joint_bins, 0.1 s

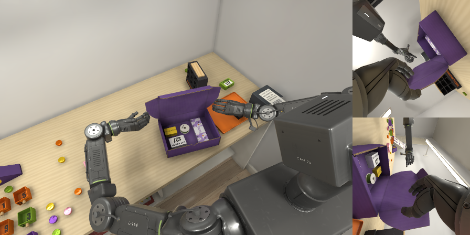R joints 87 64 -114 125 -54 -20 83, 510 -108 165, 83 25 -50, 0 89 45, 39, tips 13 13 104, 17 66 105, 4 65 105, -11 66 102, -23 67 92. L joints 44 47 -32 70 138 -78 -167, 586 229 189, 69 -71 -14, 72 70 0, 39, tips 13 -14 104, 18 -65 106, 3 -66 105, -10 -66 102, -23 -68 91. Torso joints 738. Base. Camera 25 287 865, 57 -22 -79, -38 -92 -2

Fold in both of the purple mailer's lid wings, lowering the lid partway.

141 128 115 121 62 124 184 125 128 128 128 128 128 128 128 128 128 128 128 128 128 128 128 128 128 128 128 128 128 128 123 128 128 128 128 128 128 128 128 128 128 128 128 128 128 128 127 128 128 128
